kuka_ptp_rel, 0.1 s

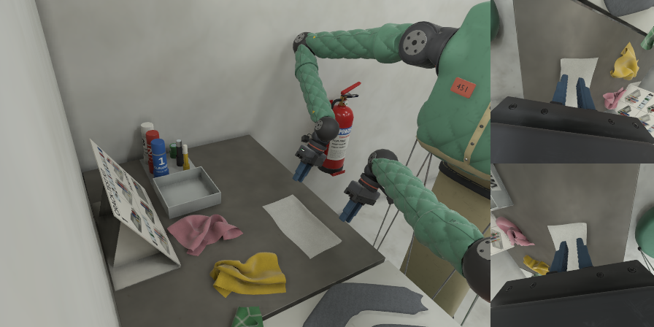R joints 15 80 -60 142 16 -64 -13, 445 -355 92, 49 0 -87, -87 0 -49, 18. L joints 71 13 -114 129 -149 96 29, 446 -105 93, 49 -2 -87, 87 -6 49, 18. Torso joints 856. Base. Camera 1175 442 838, -44 -71 -55, -86 51 3

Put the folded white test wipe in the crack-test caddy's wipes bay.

R: PTP_REL {A1 1.53, A2 -0.61, A3 0.04, A4 -0.71, A5 3.61, A6 0.22, A7 -5.16}
R: GRIP(22.8)
L: PTP_REL {A1 0.82, A2 -0.33, A3 -0.15, A4 -0.34, A5 1.48, A6 -1.57, A7 -2.99}
L: GRIP(23.2)
